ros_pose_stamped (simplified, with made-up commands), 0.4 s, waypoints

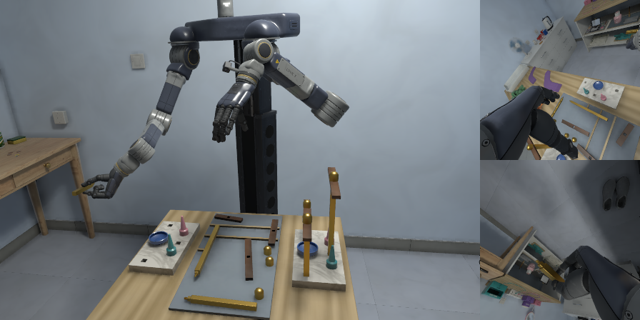R 625 -136 136, 75 -66 -2, 7 10 -99, 2, tips 16 34 124, 16 59 126, 6 44 66, -10 42 58, -22 41 53. L 373 329 347, 0 0 -100, -100 0 0, 96, tips 15 12 123, 21 -106 124, 4 -106 125, -13 -107 122, -28 -104 102. Base. Camera 1044 996 605, -68 -65 -34, -67 74 -5
right_pose: {position: {x: 0.6247, y: -0.1363, z: 0.1362}, orientation: {x: -0.255, y: 0.666, z: -0.618, w: 0.329}}
right_gripper: {position: 0.0022}
right_thumb: {thumb_x: 0.0157, thumb_y: 0.0342, thumb_z: 0.1244}
right_index: {index_x: 0.0161, index_y: 0.0588, index_z: 0.1262}
right_middle: {middle_x: 0.0065, middle_y: 0.0440, middle_z: 0.0660}
right_ring: {ring_x: -0.0103, ring_y: 0.0424, ring_z: 0.0583}
right_little: {little_x: -0.0219, little_y: 0.0412, little_z: 0.0529}
left_pose: {position: {x: 0.3727, y: 0.3294, z: 0.3466}, orientation: {x: -0.707, y: 0.707, z: 0.002, w: 0.000}}
left_gripper: {position: 0.0960}
left_thumb: {thumb_x: 0.0150, thumb_y: 0.0120, thumb_z: 0.1231}
left_index: {index_x: 0.0211, index_y: -0.1057, index_z: 0.1242}
left_middle: {middle_x: 0.0040, middle_y: -0.1062, middle_z: 0.1253}
left_ring: {ring_x: -0.0126, ring_y: -0.1069, ring_z: 0.1215}
left_little: {little_x: -0.0281, little_y: -0.1044, little_z: 0.1022}
base: {forward: 0.0000, left: 0.0000, turn_left: 0.000}

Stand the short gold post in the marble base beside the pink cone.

right_pose: {position: {x: 0.6124, y: -0.0843, z: 0.1474}, orientation: {x: -0.433, y: 0.534, z: -0.646, w: 0.332}}
right_gripper: {position: 0.0002}
right_thumb: {thumb_x: 0.0167, thumb_y: 0.0410, thumb_z: 0.1224}
right_index: {index_x: 0.0172, index_y: 0.0504, index_z: 0.1236}
right_middle: {middle_x: 0.0064, middle_y: 0.0440, middle_z: 0.0656}
right_ring: {ring_x: -0.0104, ring_y: 0.0424, ring_z: 0.0582}
right_little: {little_x: -0.0214, little_y: 0.0411, little_z: 0.0524}
